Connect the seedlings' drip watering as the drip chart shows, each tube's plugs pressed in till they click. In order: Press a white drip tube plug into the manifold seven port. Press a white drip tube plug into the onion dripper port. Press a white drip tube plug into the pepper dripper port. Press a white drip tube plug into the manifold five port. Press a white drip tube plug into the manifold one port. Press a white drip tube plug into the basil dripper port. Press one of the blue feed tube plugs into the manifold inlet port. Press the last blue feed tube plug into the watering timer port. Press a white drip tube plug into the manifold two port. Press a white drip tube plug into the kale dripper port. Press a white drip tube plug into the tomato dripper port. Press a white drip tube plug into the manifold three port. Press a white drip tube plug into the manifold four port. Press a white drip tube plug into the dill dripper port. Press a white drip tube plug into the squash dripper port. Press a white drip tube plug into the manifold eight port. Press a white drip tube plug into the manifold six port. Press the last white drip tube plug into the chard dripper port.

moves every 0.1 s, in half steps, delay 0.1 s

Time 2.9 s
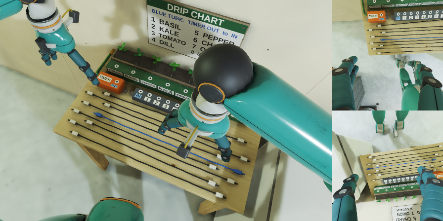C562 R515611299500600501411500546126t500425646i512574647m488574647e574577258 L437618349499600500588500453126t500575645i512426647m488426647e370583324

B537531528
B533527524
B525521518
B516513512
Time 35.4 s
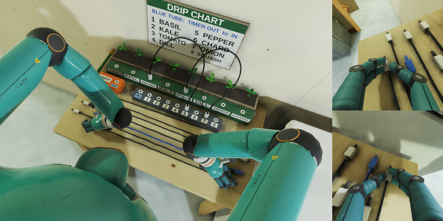C562 R564706292565571472489472405007t500487645i512509647m488514647e569608285 L430707346435571527561528574008t500512645i512488646m488486647e429604349

R498500501t500513495i500492496m500489496 L502500499i500505500
R498496501t500524488i500483491m500480491 L503494498i500505500
R498486501t500531481i500476486m500473487 L503486498t500495498i500504498m500504498
R498478501t500523486i500486493m500475488 L500478500t500483492i500511494m500513495
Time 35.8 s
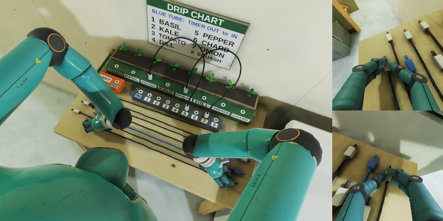C562 R564706292565571472489472405001t500490644i512503644m488513647e569608285 L430707346435571527561528574007t500513646i512493647m488486647e430603349

R500476500t500515492i500494497m500478490 L500478500t500480490i500512493m500515494
R500480500t500508496i500500501m500482492 L500482500t500486493i500508496m500514495
Rt500508497 L500488500t500490495i500503498
Lt500491496i500502499
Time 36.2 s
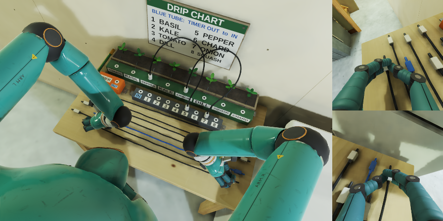C562 R564701292565571472489472405000t500492643i512498642m488514647e570604284 L430702346435571527562528574000t500508644i512501643m488485647e429600350

R500500500t500510496i500498499m500483493 Li500503499
hold
hold
hold
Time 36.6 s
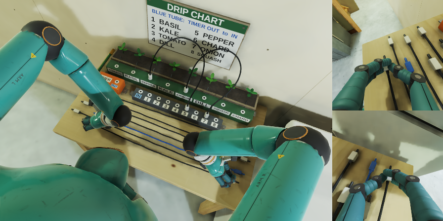C562 R564701292565571472489472405000t500491644i512498643m488513647e570604284 L430702346435571527561528574000t500509644i512500643m488486647e429599350

hold
hold
hold
hold
R499486506504506505500 L502486506498496494500t500490496m500516494
